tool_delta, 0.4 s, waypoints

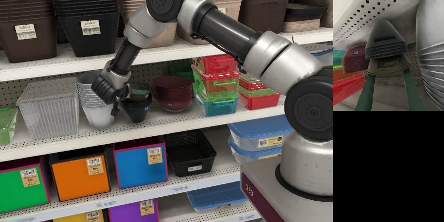R -145 380 1135, 20 38 90, -98 0 22, 62. Camera 1353, -3 38 93, 100 7 0

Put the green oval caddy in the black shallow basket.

R474498485495485499503
